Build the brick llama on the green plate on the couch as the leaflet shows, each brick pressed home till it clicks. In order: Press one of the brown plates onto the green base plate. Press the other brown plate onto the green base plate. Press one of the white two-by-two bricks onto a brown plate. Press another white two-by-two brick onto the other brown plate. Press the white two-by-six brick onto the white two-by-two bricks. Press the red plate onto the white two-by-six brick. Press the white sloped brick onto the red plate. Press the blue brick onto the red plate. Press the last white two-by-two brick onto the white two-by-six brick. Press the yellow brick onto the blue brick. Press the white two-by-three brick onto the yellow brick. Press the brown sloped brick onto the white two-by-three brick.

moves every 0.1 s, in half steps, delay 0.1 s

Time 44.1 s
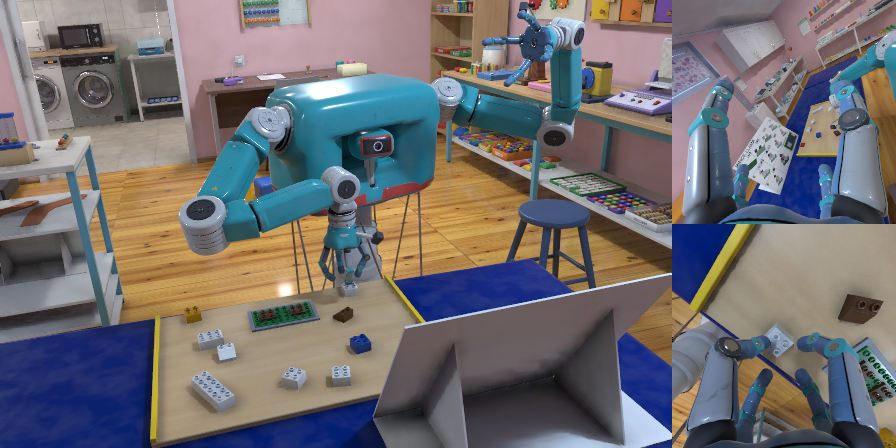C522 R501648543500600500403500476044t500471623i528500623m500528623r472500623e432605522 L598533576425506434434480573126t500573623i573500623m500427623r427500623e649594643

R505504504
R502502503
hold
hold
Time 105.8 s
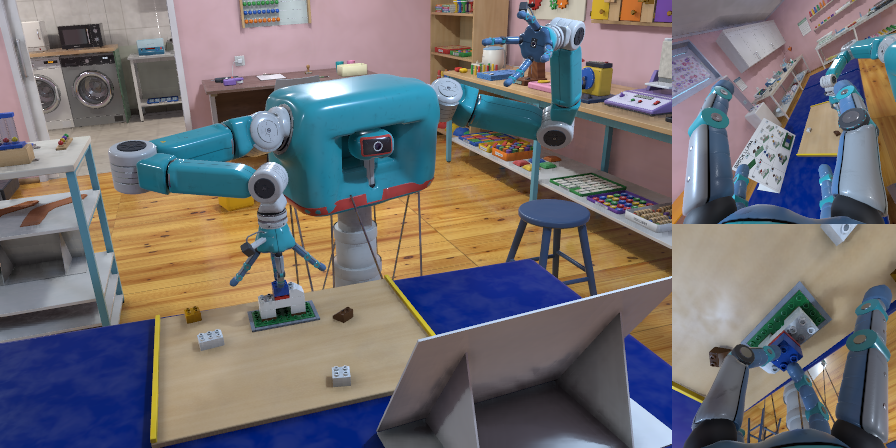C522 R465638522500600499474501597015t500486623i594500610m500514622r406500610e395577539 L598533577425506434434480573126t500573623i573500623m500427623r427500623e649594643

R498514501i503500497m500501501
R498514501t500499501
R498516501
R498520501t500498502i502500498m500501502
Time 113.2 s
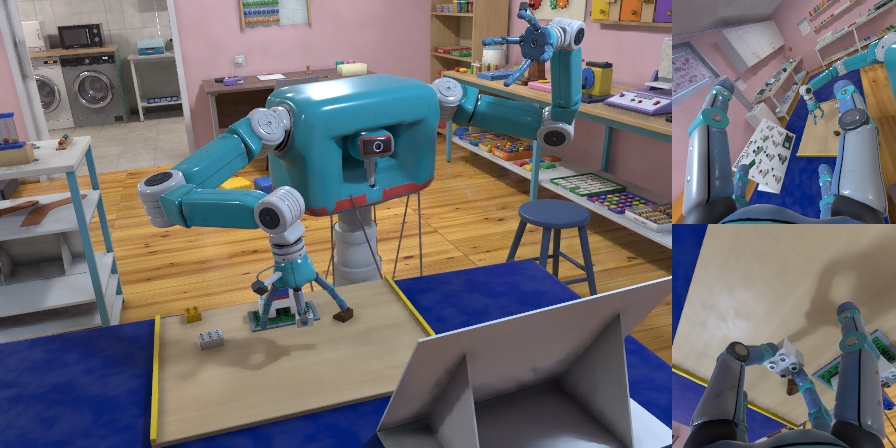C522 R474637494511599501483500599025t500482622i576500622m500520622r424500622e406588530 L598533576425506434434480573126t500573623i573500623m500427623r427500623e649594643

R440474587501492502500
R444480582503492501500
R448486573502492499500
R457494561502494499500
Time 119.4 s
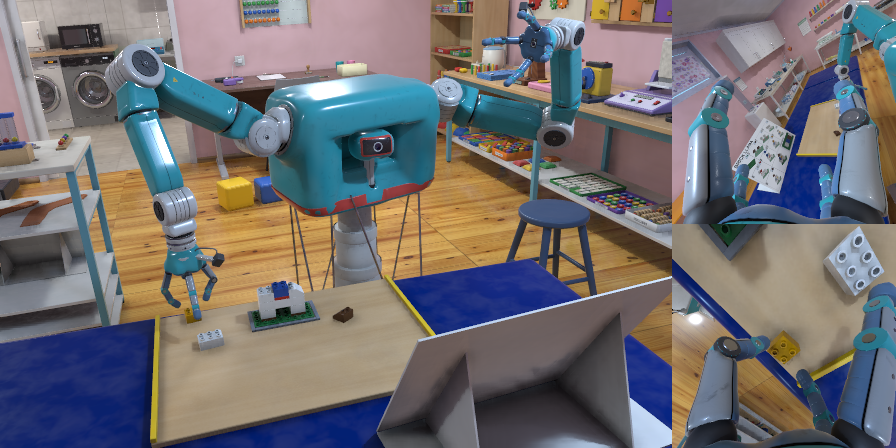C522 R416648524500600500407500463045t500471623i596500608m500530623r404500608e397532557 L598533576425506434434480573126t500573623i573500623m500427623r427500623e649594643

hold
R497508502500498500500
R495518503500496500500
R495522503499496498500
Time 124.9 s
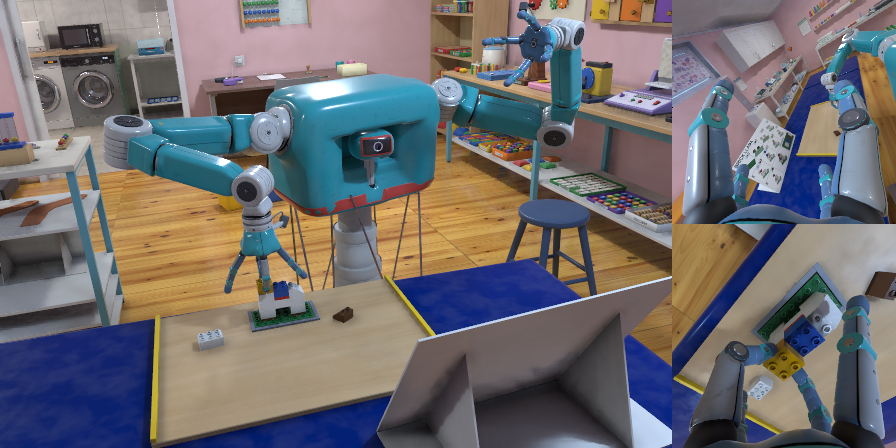C522 R457639520500600499526499403025t500481622i584500618m500519622r424500622e392565543 L598533577425506434434480573126t500573623i573500623m500427623r427500623e649594643

hold
R498502501t500519489m500471482
R498496501t500507497m500489496
R500496500t500499500m500501500
R499494503t500498500m500502500
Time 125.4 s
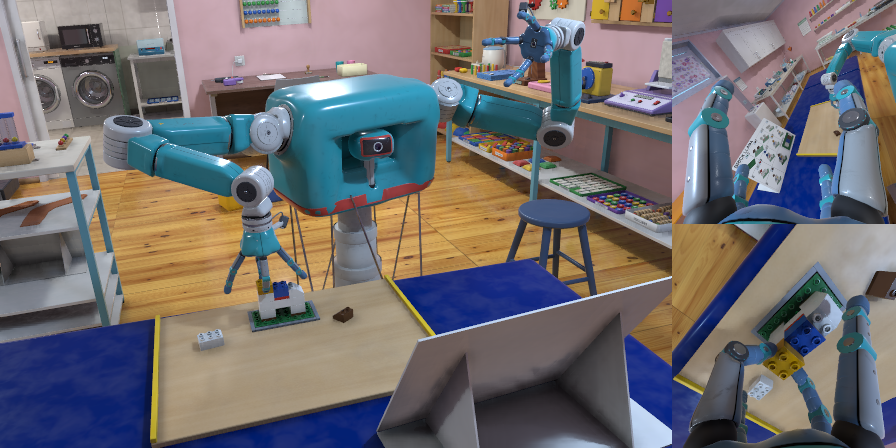C522 R457639520500600499526500403026t500480622i584500618m500520623r424500622e392565543 L598534576425506434434480573126t500573623i573500623m500427623r427500623e649594643

R499490503t500498500m500503500
R498482501t500497500m500503500
R491478493t500493500i506500496m500507500r490500495
R482476485i508500494r488500493
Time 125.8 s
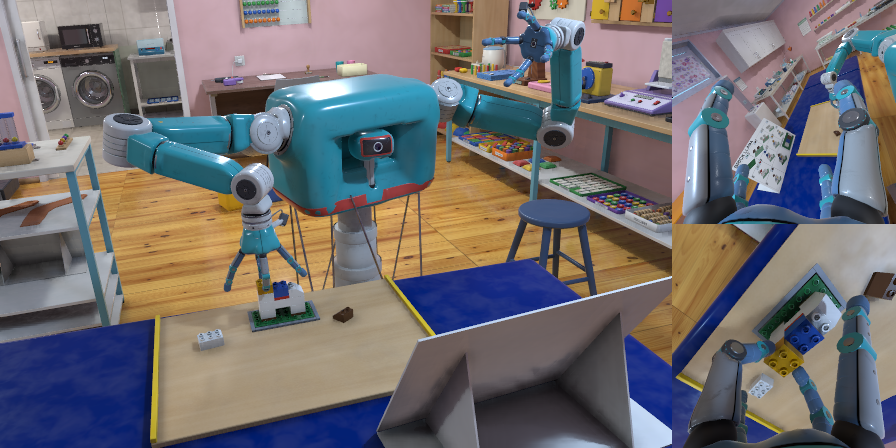C522 R457636520500600499526500404033t500477622i584500618m500524623r424500622e392561544 L598533576425506434434480573126t500573623i573500623m500427623r427500623e649594643

R467484471500498500500i506500496r486500491
R452492459500496500500i508500494r488500491
R438506446500494500500t500499501r491500493
R430518441499492498500i506500495r494500495
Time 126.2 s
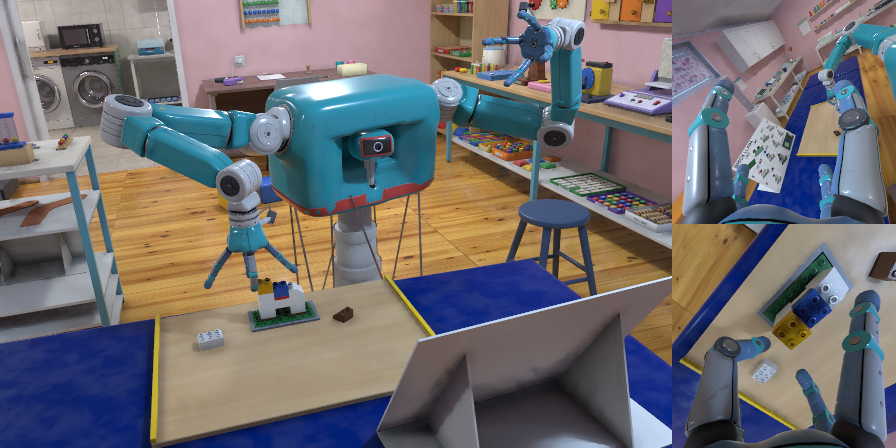C522 R448634512500600500528500404044t500471622i591500613m500529623r409500612e392552548 L598533576425506434434480573126t500573623i573500623m500427623r427500623e649594643

R435530446499492498500i503500497
R445538454500492500500i503500497
R462544467500494500500r499500499
R477542481500496500500
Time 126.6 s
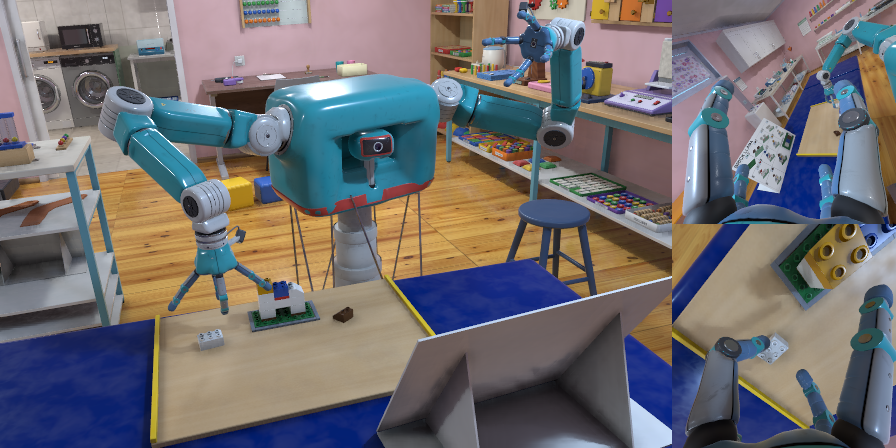C522 R434643500500600500534500406045t500471623i595500609m500529623r404500609e391555548 L598533576425506434434480573126t500573623i573500623m500427623r427500623e649594643

R488532491
R493520497
R498508501
hold
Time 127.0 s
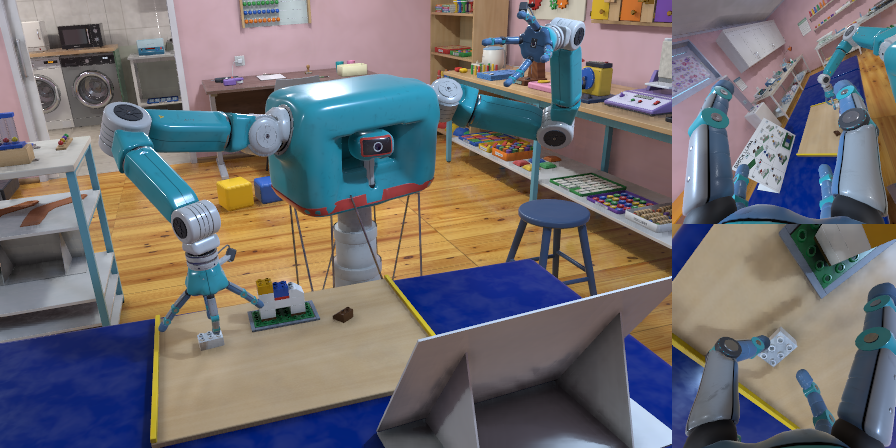C522 R433648499500600500535500406045t500471623i596500608m500529623r404500608e390560547 L598533576425506434434480573126t500573623i573500623m500427623r427500623e649594643

hold
hold
R498506504500498500500
R496516505500496500500
R496522505
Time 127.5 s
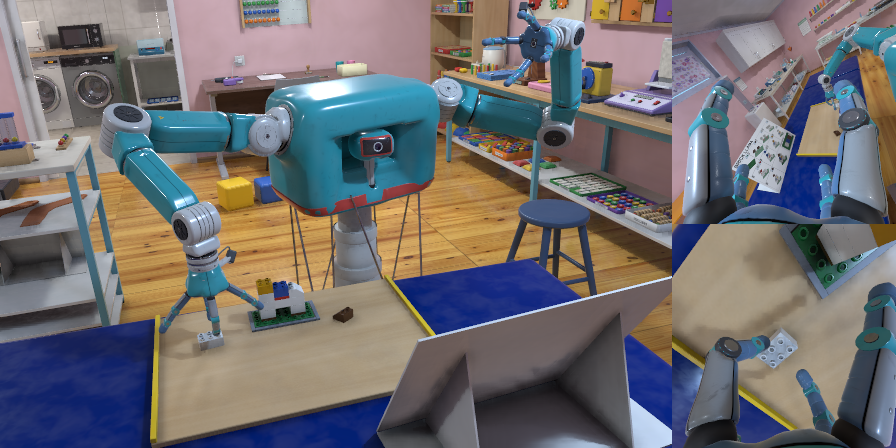C522 R433650500500600500536500407045t500471623i596500608m500529623r404500608e390561547 L598533576425506434434480573126t500573623i573500623m500427623r427500623e649594643

R497522502
R498520501
R500514500t500505500m500496500
R501508502t500513500m500488500
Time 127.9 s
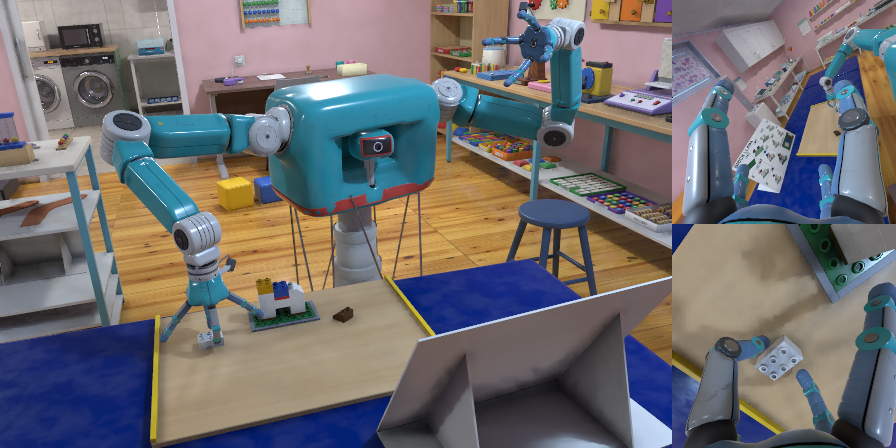C522 R432655500500600500537500407045t500471623i596500608m500529623r404500608e390565546 L598533576425506434434480573126t500573623i573500623m500427623r427500623e649594643

Rt500513500
R498500501t500513500m500488500
Rt500502499m500497499
Rt500512493i498500502m500483491r502500502
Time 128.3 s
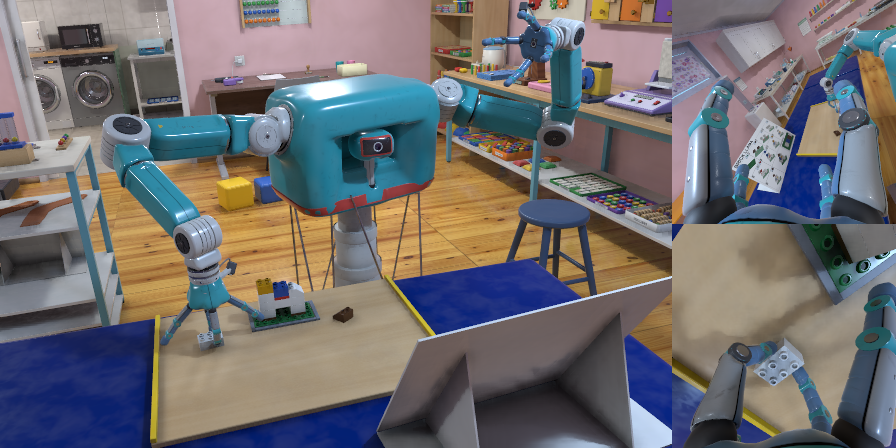C522 R432655500500600500537500407028t500481625i596500608m500522625r404500608e389566546 L598533577425506434434480573126t500573623i573500623m500427623r427500623e649594643

Rt500521486i495500504m500470480r504500503
Rt500528481m500463472r505500504
Rt500527482i495500504r505500504
Ri495500504m500463473r505500504
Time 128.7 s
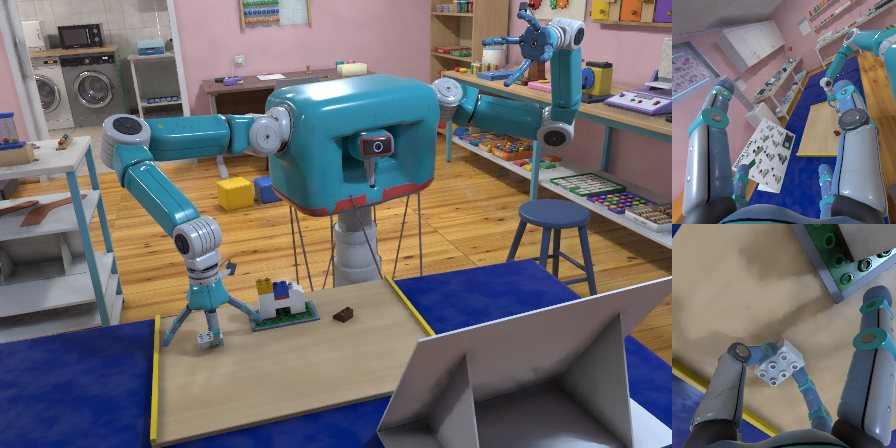C522 R432656500500600500537500407025t500482623i592500612m500521623r408500611e389566546 L598533576425506434434480573126t500573623i573500623m500427623r427500623e649594643

Ri495500504r505500504
R501496502i494500504r506500504
R501486502i494500504r506500504
R501472502i494500504r506500503
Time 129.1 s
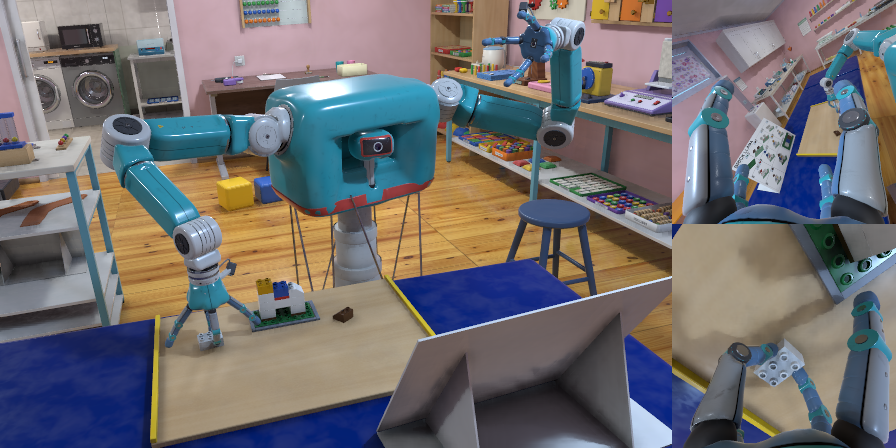C522 R432655500500600500537500407025t500482623i586500616m500521623r414500616e389565546 L598533576425506434434480573126t500573623i573500623m500427623r427500623e649594643

R502454503i494500503r506500503
R506440506500504500500i494500503r506500503
R516426516500506500500
R529416525500506500500i495500502r504500502
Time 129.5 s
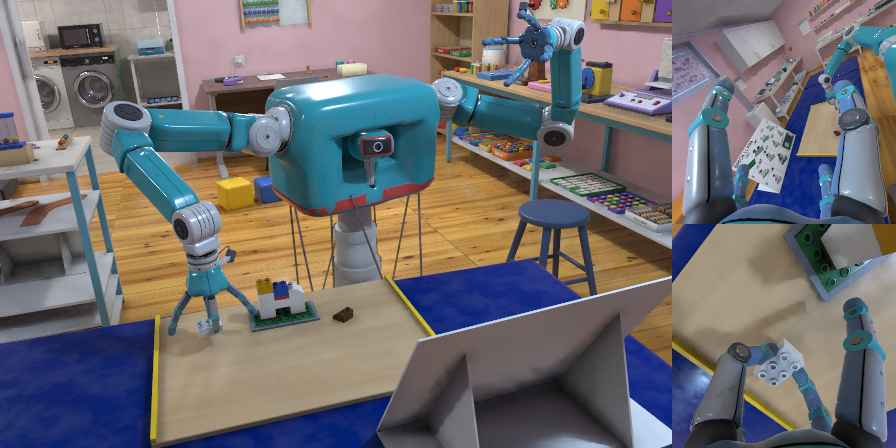C522 R433645501500600500535500406025t500482623i579500620m500521623r420500620e391554548 L598533576425506434434480573126t500573623i573500623m500427623r427500623e649594643

R547420540500508500500
R560434550500508500500
R566456556503508501500
R565478554503506501500
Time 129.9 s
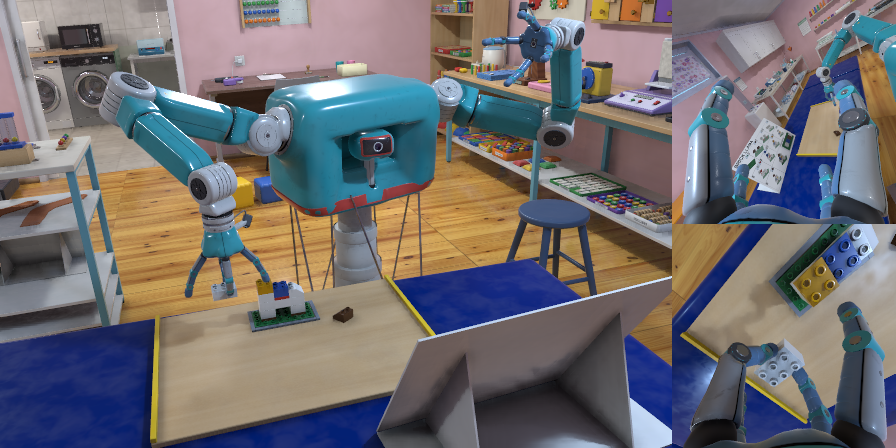C522 R445629510500600499530500405025t500482623i575500622m500521623r423500621e393545550 L598533576425506434434480573126t500573623i573500623m500427623r427500623e649594643

R554496544500504500500
R542506536500504500500
R529510525
R517510513
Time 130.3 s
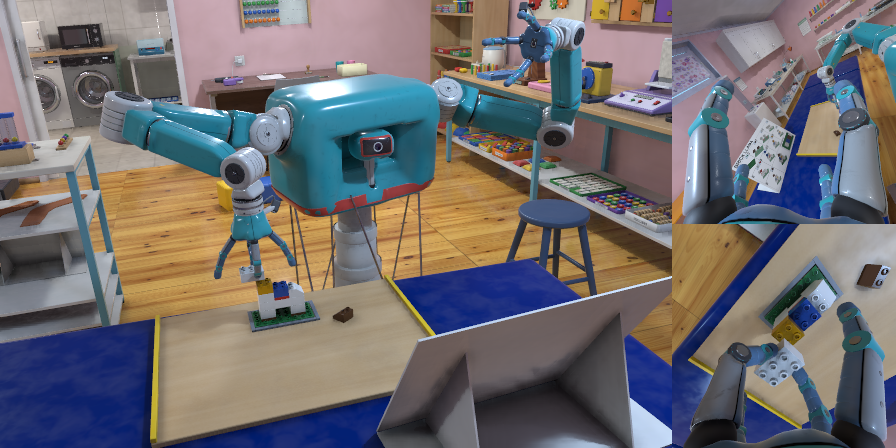C522 R456630519500600500526500403025t500482623i575500622m500521623r423500621e392558546 L598534576425506434434480573126t500573623i573500623m500427623r427500623e649594643

R506506506
R502500503499500498500r501500501
hold
hold
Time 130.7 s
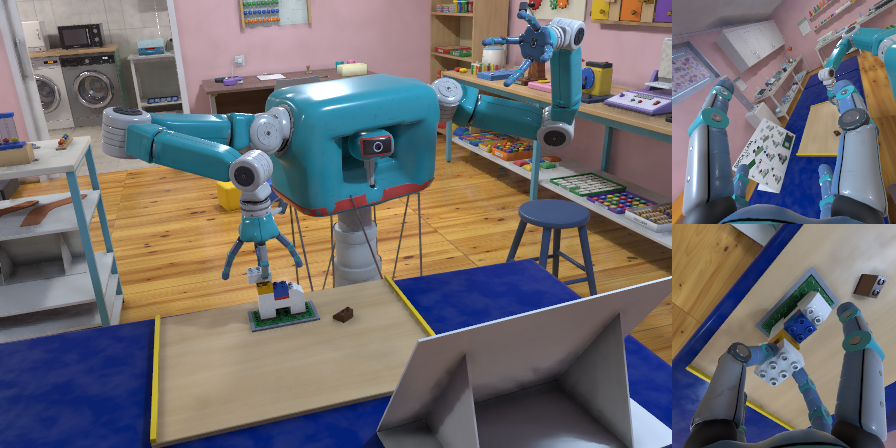C522 R458630520500600500526500403025t500482623i575500622m500521623r424500621e392560545 L598533576425506434434480573126t500573623i573500623m500427623r427500623e649594643

hold
hold
R498498501
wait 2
R499500503
R498504504499498498500
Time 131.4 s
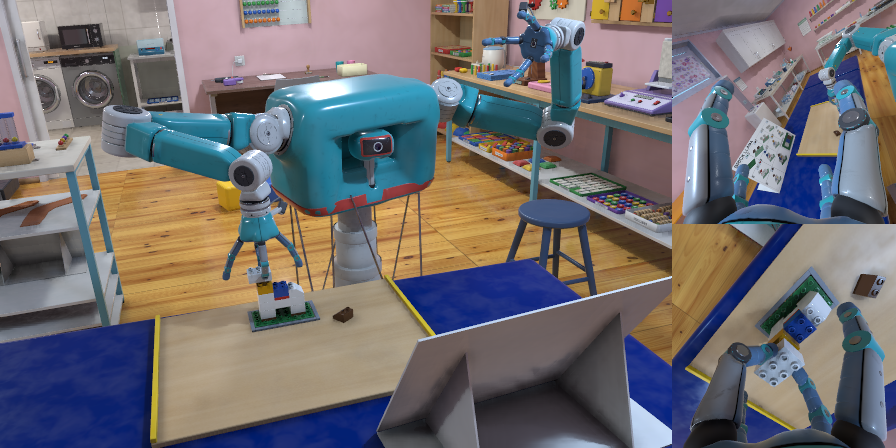C522 R457631520500600500526500403025t500482623i575500622m500521623r424500622e392559545 L598533576425506434434480573126t500573623i573500623m500427623r427500623e649594643

R498506504
R499506503
R500508500
R500510500
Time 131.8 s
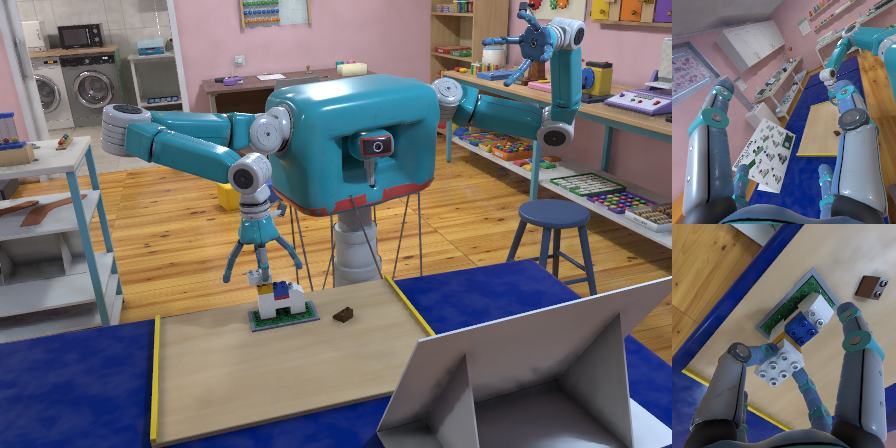C522 R457633520501600499527499404025t500483623i575500622m500521623r424500622e391560545 L598533576425506434434480573126t500573623i573500623m500427623r427500623e649594643

R498514501
R498518501
R498514501
R498512501
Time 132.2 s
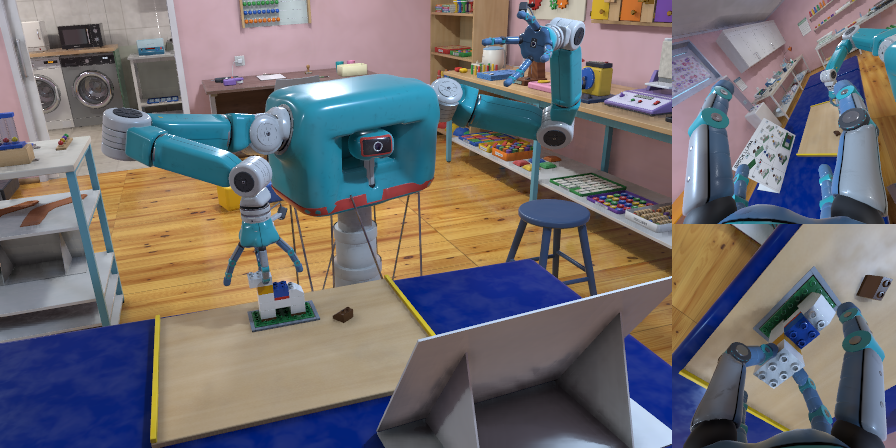C522 R457634520501600499527498404025t500483622i575500622m500521622r424500622e391561545 L598533577425506434434480573126t500573623i573500623m500427623r427500623e649594643

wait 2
R498504501t500514493m500479490
R498498501t500500501m500499500
R498496501t500499500m500501500
R498494501t500498500m500502500
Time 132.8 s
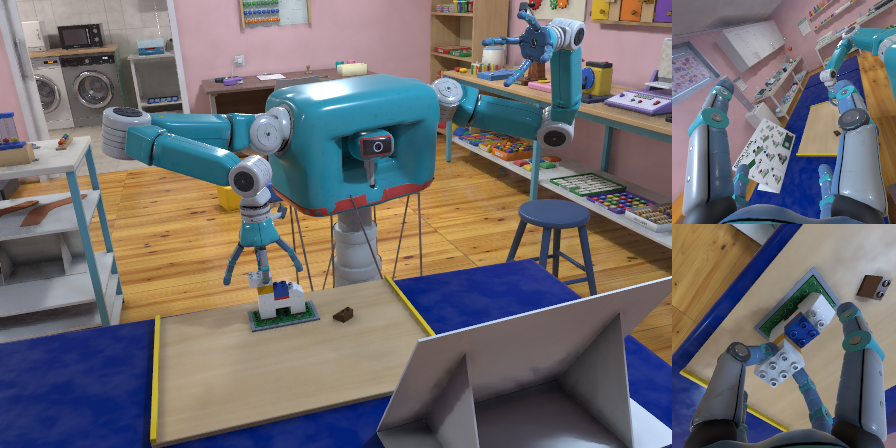C522 R457633520501600499527499404028t500481623i575500622m500522623r424500622e391560545 L598534576425506434434480573126t500573623i573500623m500427623r427500623e649594643

R498490501t500497499m500503500
R500482500t500491500i506500497m500507500r494500497
R507474500500502500500t500491500i511500494m500507500r488500493
R514470501500504500500i515500491m500504500
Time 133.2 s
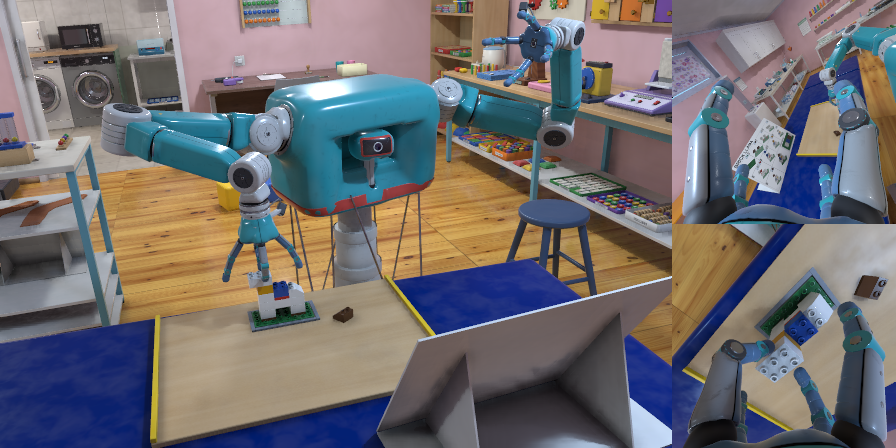C522 R458630520501600499526499404041t500473623i579500620m500528623r420500620e392559545 L598533576425506434434480573126t500573623i573500623m500427623r427500623e649594643

R532474499500516500500i512500492r489500493
R552478497500528500500i508500495r490500493
R561490496501534502500i505500496r492500494
R563500497501538502500i504500497r494500495
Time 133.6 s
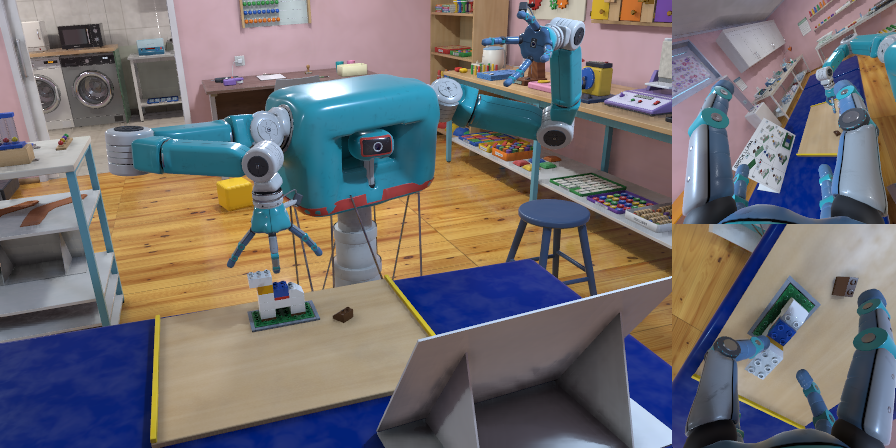C522 R468626519501600500508500400046t500471623i592500612m500530623r407500612e397573536 L598533576425506434434480572126t500573623i573500623m500427623r427500623e649594643

R564506499500538500500i504500497
R562512498500536500500i503500498
R559520498500536500500i502500498
R557524499500536500500
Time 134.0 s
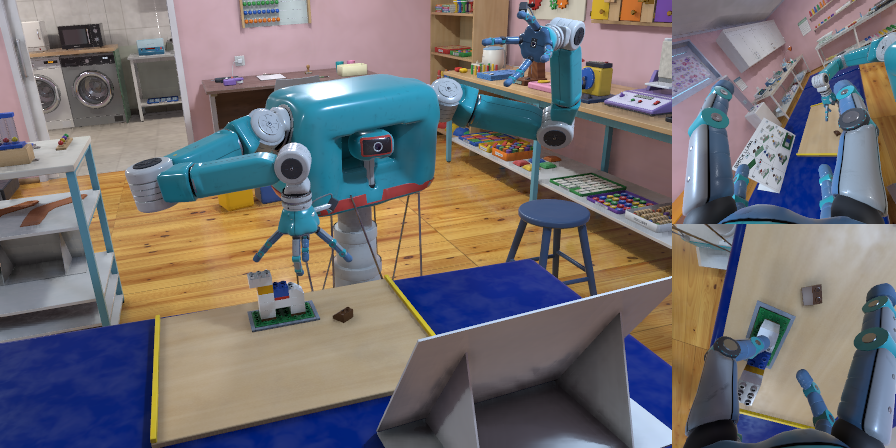C522 R483630518500600500477500403046t500471623i595500609m500530623r404500609e410586526 L598533576425506434434480572126t500573623i573500623m500427623r427500623e649594643

R556530500500538500500
R552534497500538500500
R546542498500536500500
R537548499500536500500
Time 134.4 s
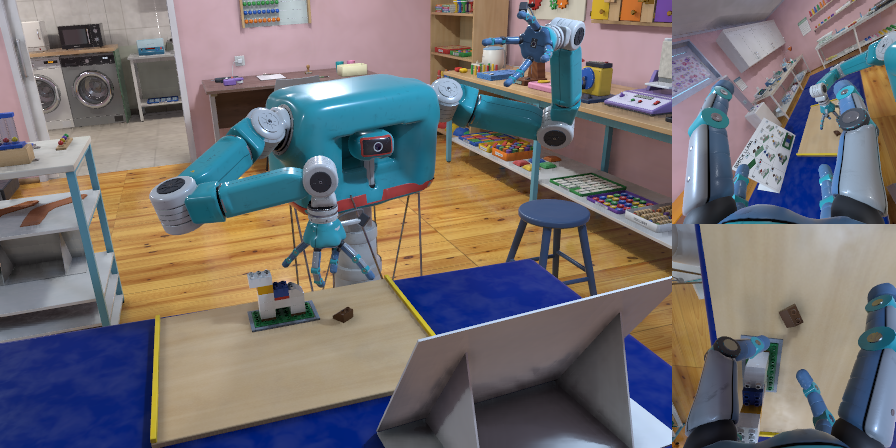C522 R494639518500600500451500413046t500471623i596500608m500530623r404500609e422595522 L598533576425506434434480572126t500573623i573500623m500427623r427500623e649594643

R526548501500534500500i500500501
R517544501500528500500
R510534501500518500500
R503522501499508498500
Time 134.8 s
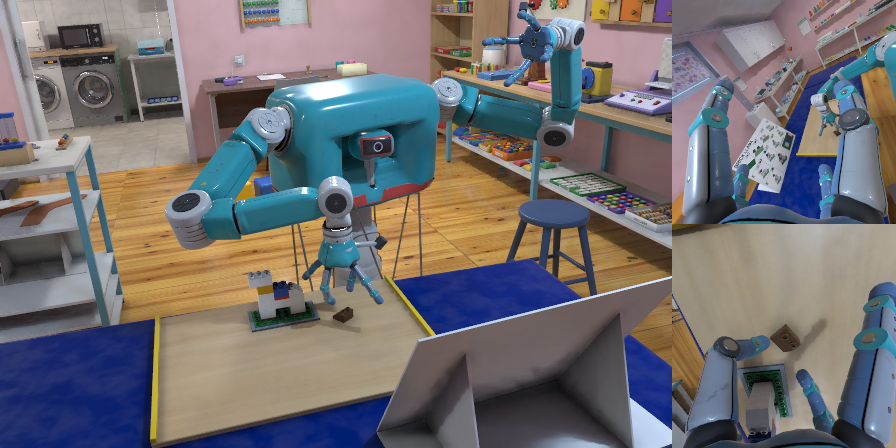C522 R498648518499600500436500423046t500471623i596500608m500530623r404500609e426602523 L598534576425506434434480573126t500573623i573500623m500427623r427500623e649594643

hold
R498502501500502500500
hold
Ri500500499
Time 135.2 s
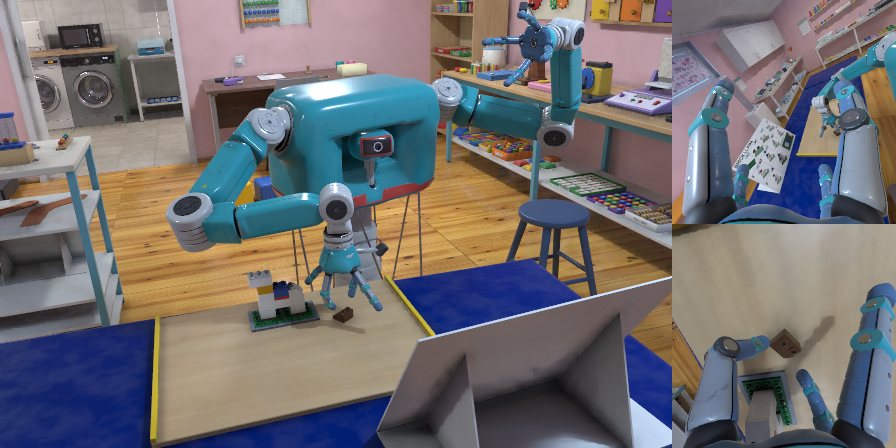C522 R498649518500600500435500424046t500471623i596500609m500530623r404500609e426603523 L598533576425506434434480573126t500573623i573500623m500427623r427500623e649594643

hold
Ri501500499
hold
hold
R498506501
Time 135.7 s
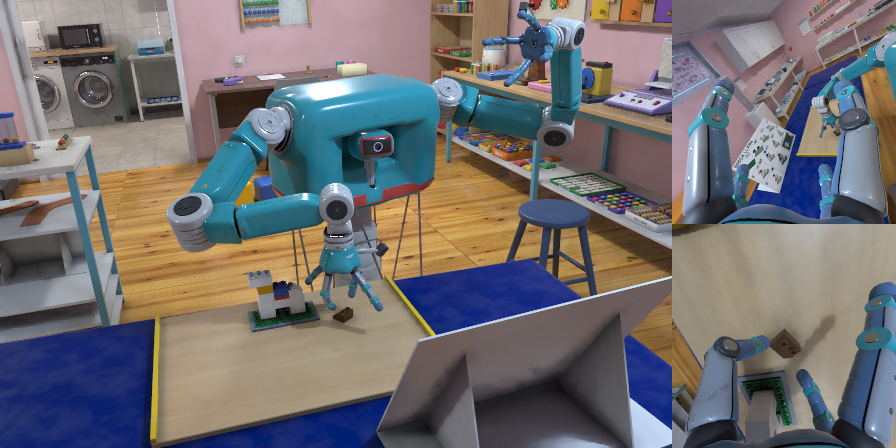C522 R498649518500600500435500424046t500471623i597500608m500530623r404500609e426603523 L598533576425506434434480573126t500573623i573500623m500427623r427500623e649594643

R500516500500502500500
R501520502
R499520503
R498518501
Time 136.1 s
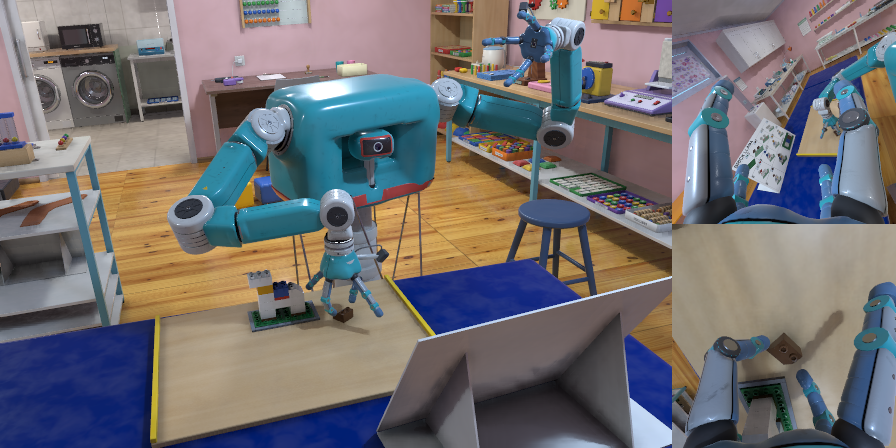C522 R498654518500600500434500425046t500471623i597500608m500530623r404500609e426605524 L598534576425506434434480573126t500573623i573500623m500427623r427500623e649594643

R500514500t500504500m500496500
R501508502t500511500m500488500
Rt500511500m500488500
R498500501t500512500m500488500
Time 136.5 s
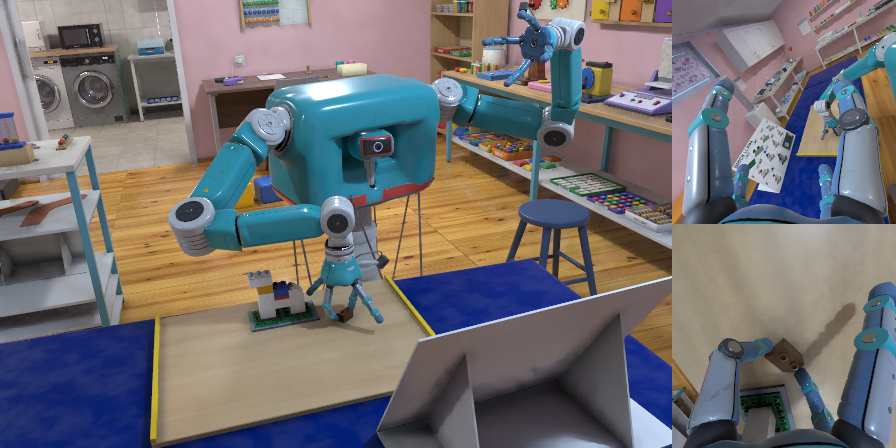C522 R498656518500600500434500425029t500479623i597500608m500521624r404500609e426606524 L598533576425506434434480573126t500573623i573500623m500427623r427500623e649594643

Rt500503499m500496498
Rt500511494i496500503m500482490r503500503
Rt500521486i495500504m500469478r505500504
Rt500526482i495500504m500464473r505500504
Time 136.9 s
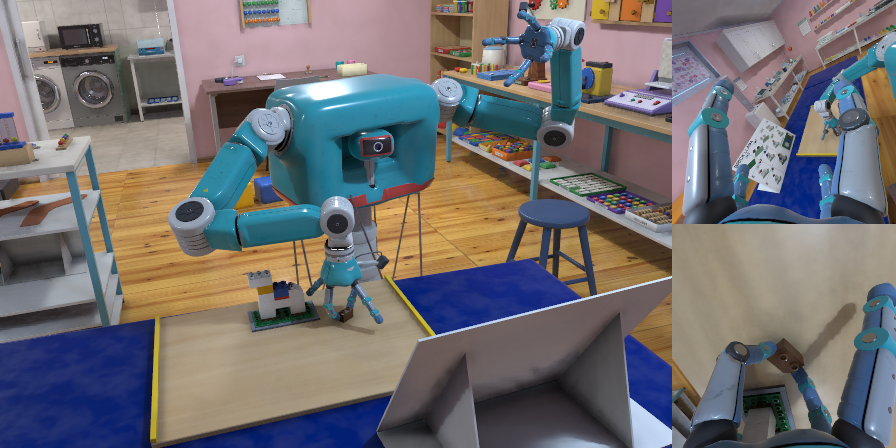C522 R498656518500600500434500425025t500481623i593500611m500519622r407500611e425606524 L598534576425506434434480573126t500573623i573500623m500427623r427500623e649594643

Rt500525483i495500504m500466475r505500504
Rt500525484i495500504m500465475r505500504
Ri495500504r505500504
R500496500i494500504r506500504
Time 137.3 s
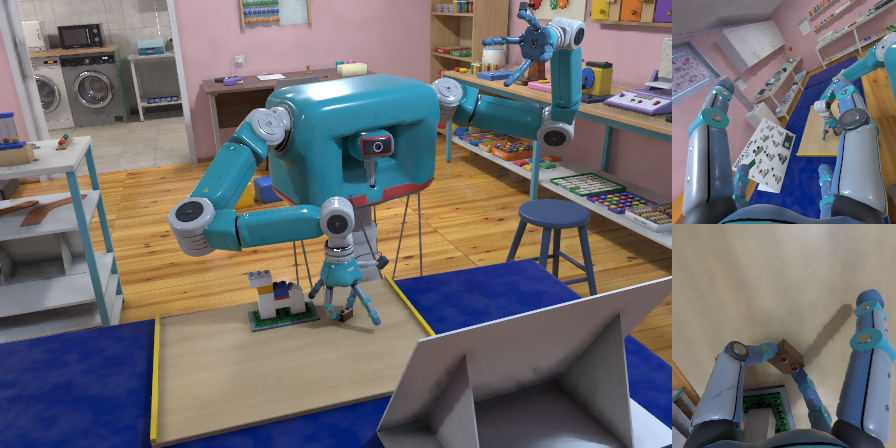C522 R498656518500600500434500425025t500481622i588500615m500520622r412500616e425606524 L598533576425506434434480573126t500573623i573500623m500427623r427500623e649594643

R498486501i494500504r506500504
R498474501
R498460501500492500500i494500503r504500503
R495448503500482500500
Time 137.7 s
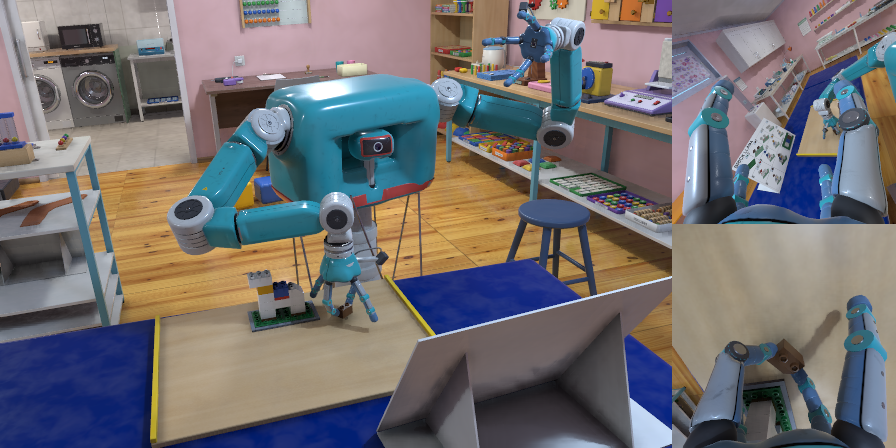C522 R498652518500600500436500423025t500481622i582500619m500520622r417500619e425604523 L598533576425506434434480573126t500573623i573500623m500427623r427500623e649594643

R489436502499474498500i495500502r501500501
R485432502500468500500i495500502r498500498
R476430503500464500500
R467432503500464500500e468438498
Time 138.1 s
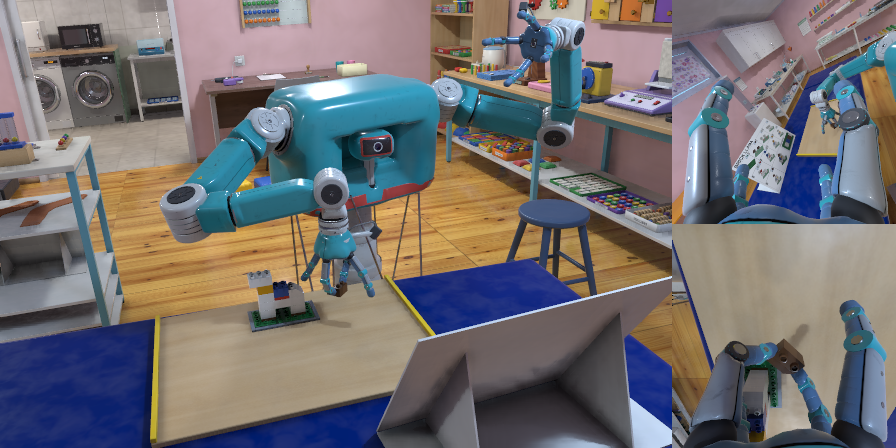C522 R494638518500600500455500410025t500481622i576500621m500520622r418500620e422595521 L598534576425506434434480573126t500573623i573500623m500427623r427500623e649594643

R457438502500464500500e461434505
R451448504500466500500e453444514
R444456503500466500500
R438464505500466500500
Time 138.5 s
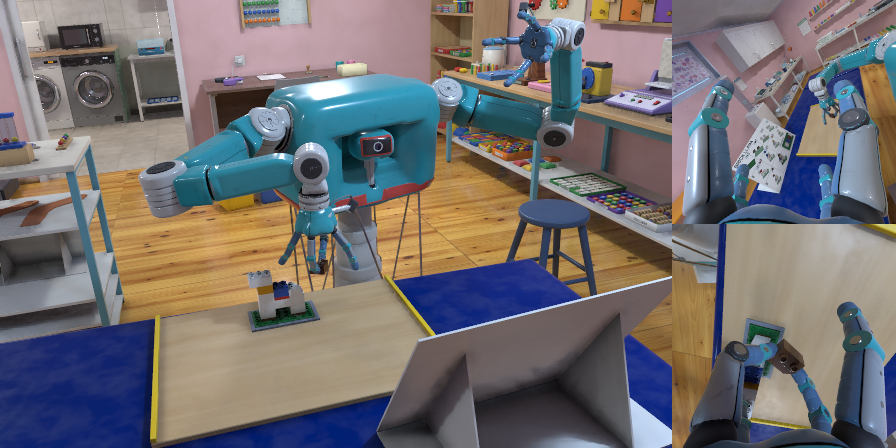C522 R484626518500600500481500402025t500481622i576500621m500520622r420500620e412582524 L598534576425506434434480573126t500573623i573500623m500427623r427500623e649594643

R433474505500466500500
R430486504500464500500
R430496504502464499500e437446558
R430502504502468499500
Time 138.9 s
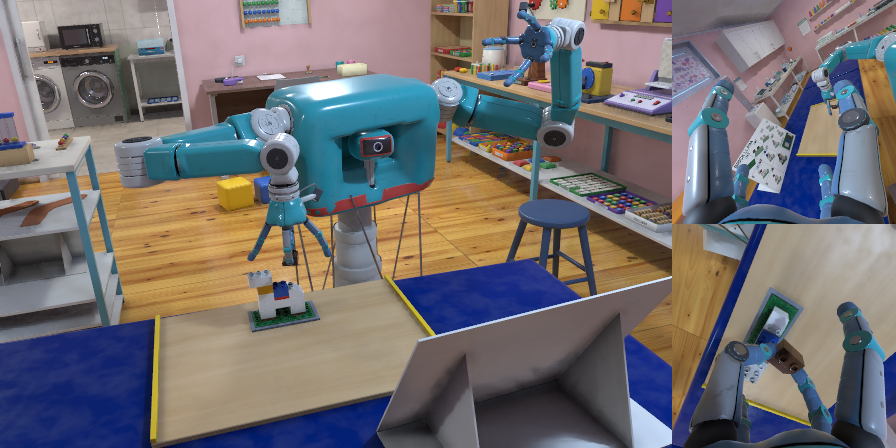C522 R469623519501600500508500400025t500481622i575500621m500520622r420500620e398570536 L598533576425506434434480573126t500573623i573500623m500427623r427500623e649594643

R440508505500472500500
R454510504498476501500
R470512501500484500500
R481510500
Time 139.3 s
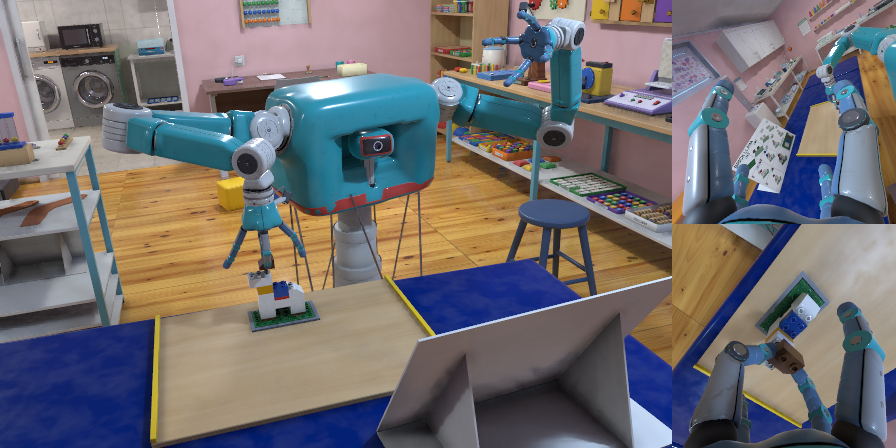C522 R458626520500600500525500403025t500481622i575500621m500520622r420500620e392556546 L598534576425506434434480573126t500573623i573500623m500427623r427500623e649594643

R491506501500498500500
hold
hold
hold
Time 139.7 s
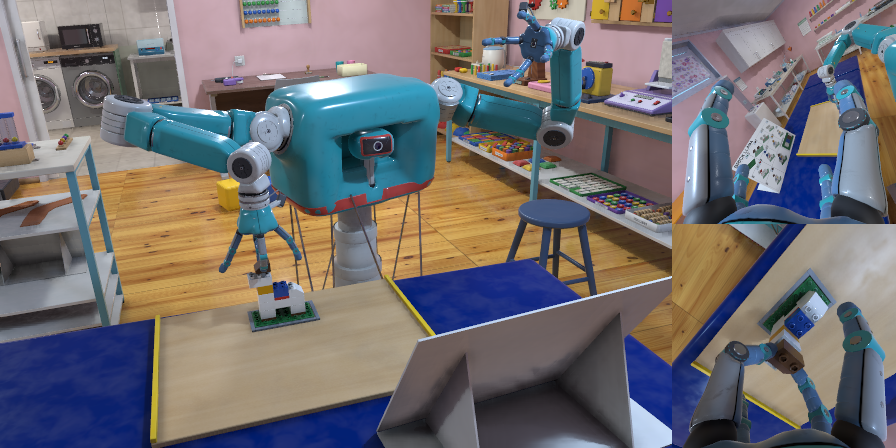C522 R457627520500600500526500403025t500481622i575500621m500520622r420500620e392554546 L598533576425506434434480573126t500573623i573500623m500427623r427500623e649594643

hold
hold
hold
R500500500
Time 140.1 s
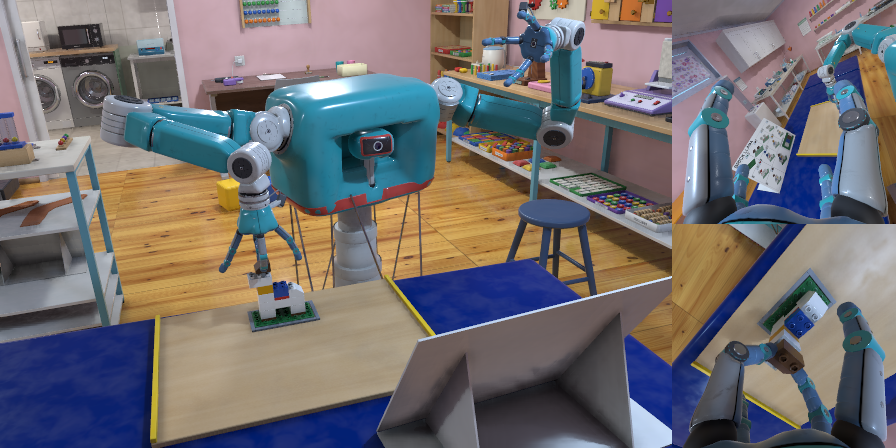C522 R457627520500600500526500403025t500481622i575500621m500520622r420500620e392554546 L598533576425506434434480573126t500573623i573500623m500427623r427500623e649594643

R500502500
R500504500500498500500
R498508501
R499510503
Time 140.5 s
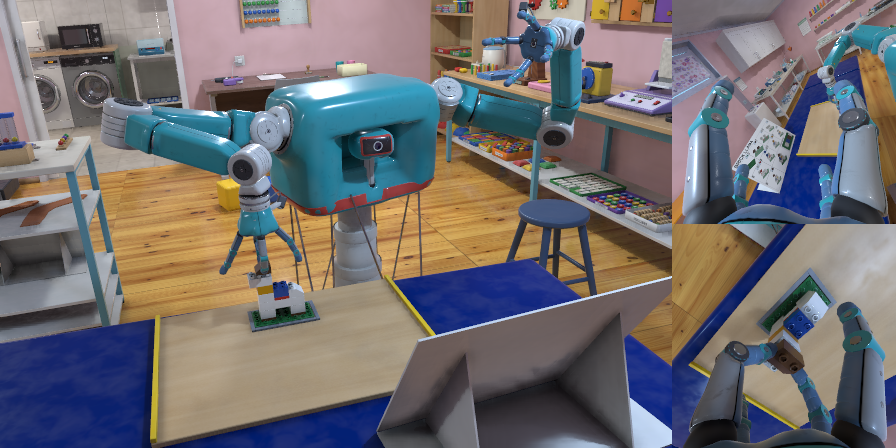C522 R457628519500600500527500404025t500481622i575500621m500520622r420500620e392556546 L598533576425506434434480573126t500573623i573500623m500427623r427500623e649594643

R499510503
R499514503
R498516501
R498514501
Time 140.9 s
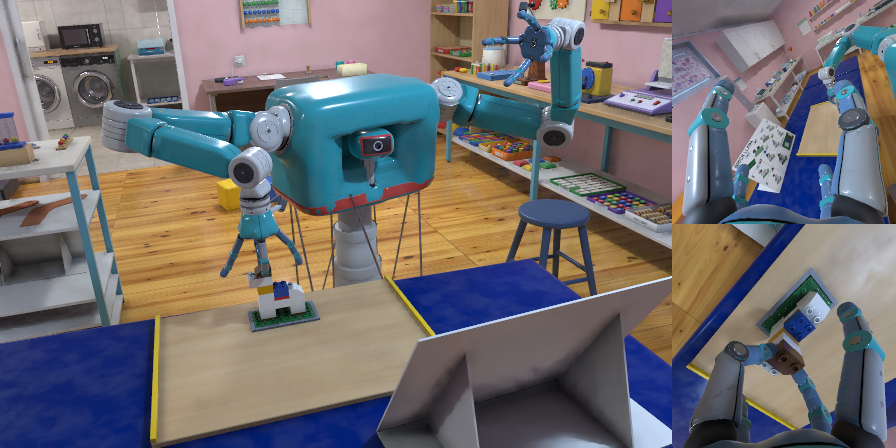C522 R457630520500600500527500404025t500481622i575500621m500520622r420500620e392558545 L598533577425506434434480573126t500573623i573500623m500427623r427500623e649594643

hold
hold
R498504501t500519489m500472483r497500498
R498496501t500507497m500489496r499500499
R498496501t500499500m500501500r499500500
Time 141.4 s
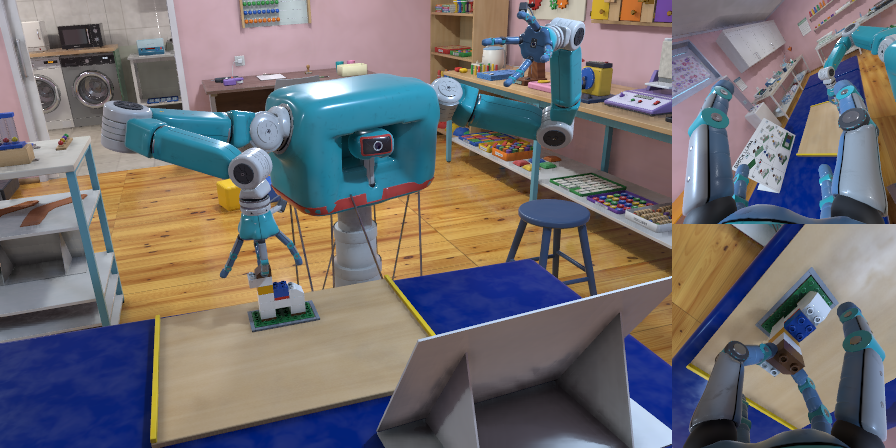C522 R457629520500600500527500404026t500481622i575500621m500520622r420500621e392557545 L598534576425506434434480573126t500573623i573500623m500427623r427500623e649594643

R498494501t500498500m500502500r499500500
R498488501t500497500m500503500
R500482500t500501499m500499499
R500474500t500496500i505500498m500504500r496500497
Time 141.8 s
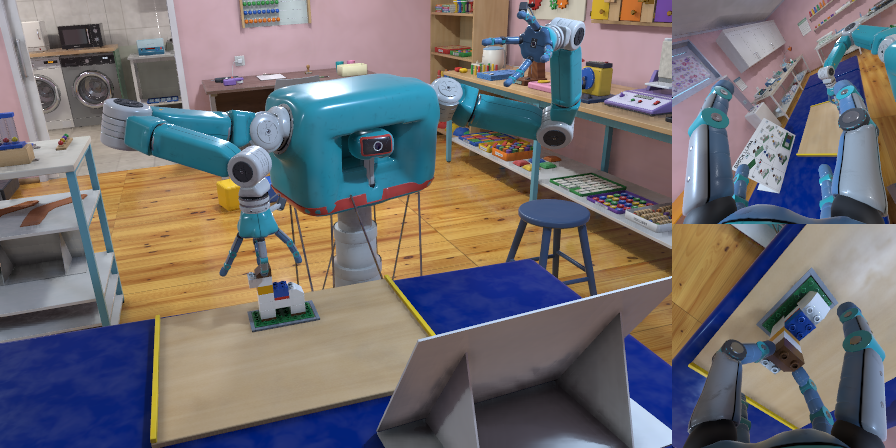C522 R457627520500600500527500404031t500478622i576500621m500522623r421500621e392555546 L598533576425506434434480573126t500573623i573500623m500427623r427500623e649594643

R497466499t500486501i513500493m500513500r491500494
R494454494t500478501m500521500r488500491
R488444488497500499500i511500493r489500493
R476438479488500503500i509500493m500512500r488500490
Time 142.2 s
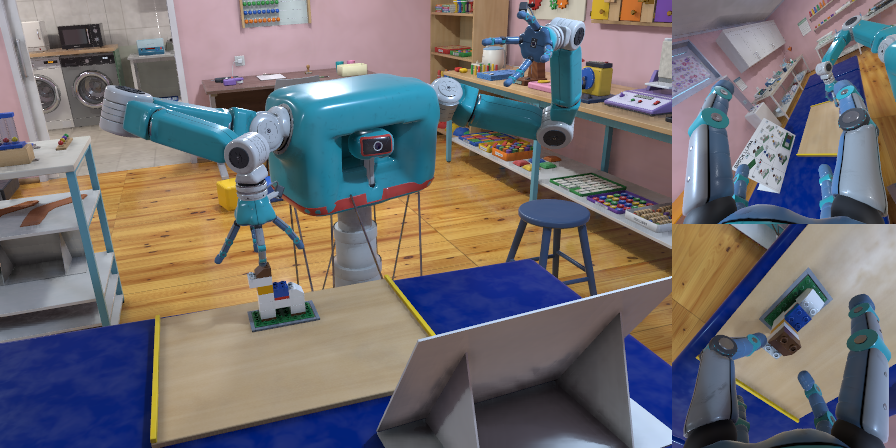C522 R456618518500600499527499404065t500460623i587500615m500539623r414500617e393546550 L598533576425506434434480573126t500573623i573500623m500427623r427500623e649594643

R465436469475500505500t500496500i508500494r491500493
R457442458470500504500
R451452452468500505500i504500497r496500497
R451464452468500505500
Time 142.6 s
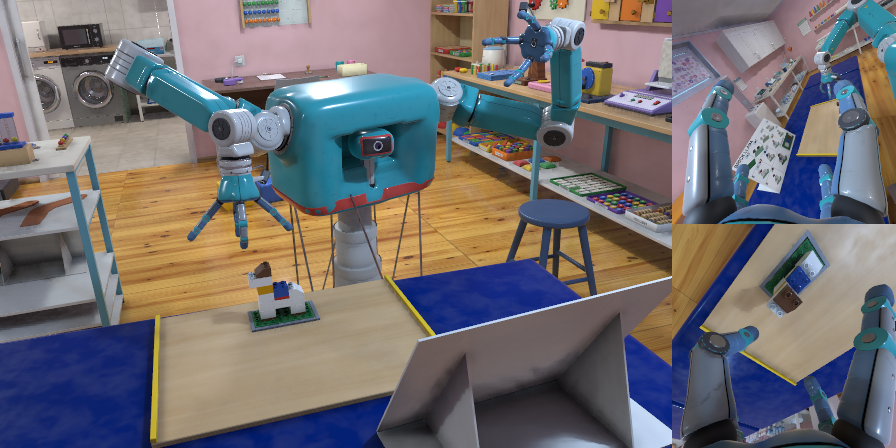C522 R447606509497598478527480406074t500456623i595500609m500544623r404500609e397527564 L598533577425506434434480573126t500573623i573500623m500427623r427500623e649594643

R456472457473500505500
R461478462477500504500
R467486468480502502500e497498518
R478492478487500501500e490508511
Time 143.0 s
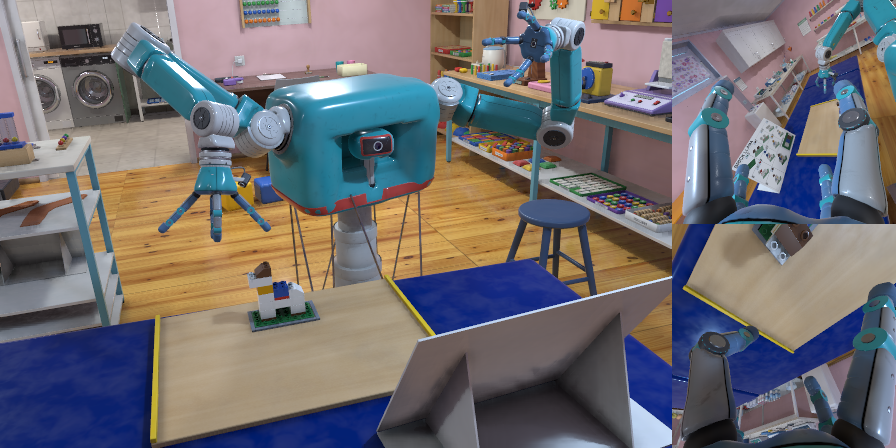C522 R438602500494592461528465411074t500456623i596500608m500544623r404500609e398523571 L598534576425506434434480573126t500573623i573500623m500427623r427500623e649594643

R486494488492500502500e490508503
R492494495e496504500
hold
hold
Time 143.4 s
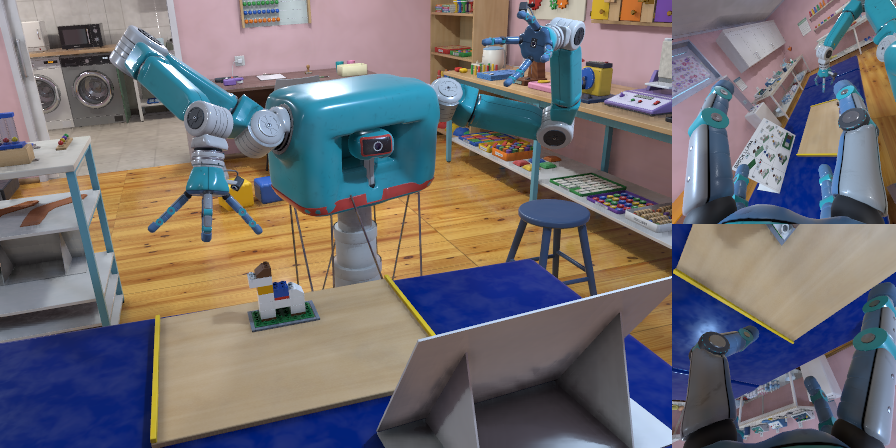C522 R436601498493591458528462412074t500456623i596500608m500544623r404500609e396524571 L598534576425506434434480573126t500573623i573500623m500427623r427500623e649594643

hold
L500498500513508502500
L500496500524518505500
L500496500529522506500
L500498500528520504500
